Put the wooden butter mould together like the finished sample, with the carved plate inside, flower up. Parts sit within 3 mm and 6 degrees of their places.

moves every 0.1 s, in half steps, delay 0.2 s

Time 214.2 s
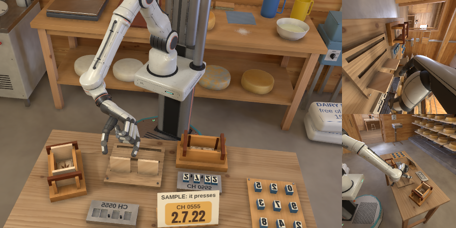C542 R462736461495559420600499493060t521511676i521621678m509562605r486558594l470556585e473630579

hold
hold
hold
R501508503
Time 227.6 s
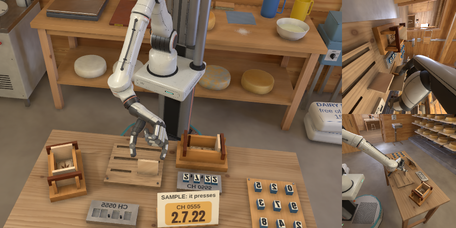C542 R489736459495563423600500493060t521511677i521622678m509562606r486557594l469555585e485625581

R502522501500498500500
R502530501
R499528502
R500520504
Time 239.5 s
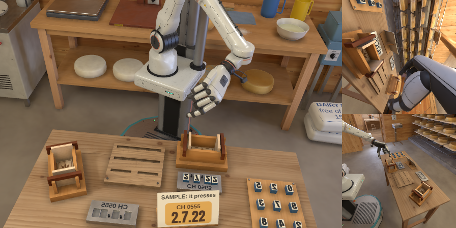C542 R529709502424565505493500400063t521509677i521624678m509562605r486557594l470556584e517618602

hold
hold
hold
hold
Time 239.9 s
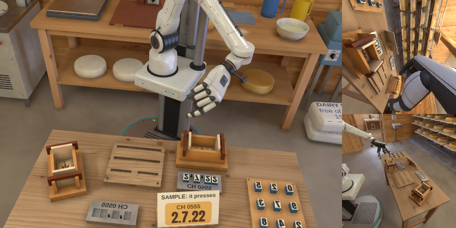C542 R529709502424565505493500400063t521509677i521624678m509562605r486557594l470556584e517618602

done
